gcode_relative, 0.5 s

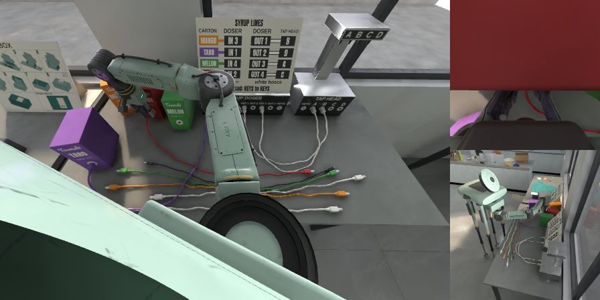R 550 562 64, 22 5 -97, 21 -98 0, 25. Base. Head 24 57. Camera 220 29 548, 50 22 -84, 41 -91 0

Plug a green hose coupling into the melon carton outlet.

G91 G1 X-23.2 Y-5.4 Z24.6
